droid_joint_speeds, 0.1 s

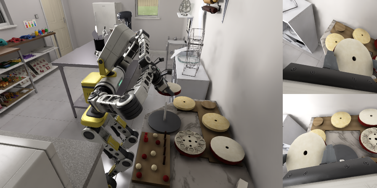R joints 118 39 -89 123 76 -79 -107, 450 -75 194, 67 17 -72, 25 -97 1, 0. L joints 146 20 -112 122 -87 79 110, 410 73 194, 67 18 -72, 26 -97 0, 0. Torso joints 310. Base. Camera 383 -867 676, -13 84 -53, 99 14 0

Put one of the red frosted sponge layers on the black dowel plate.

[0.00, 0.00, 0.00, 0.00, 0.00, 0.00, 0.00, 1.00, 0.00, 0.00, 0.00, 0.00, 0.00, 0.00, 0.00, 0.99, 0.000, 0.000, 0.000, -0.03]
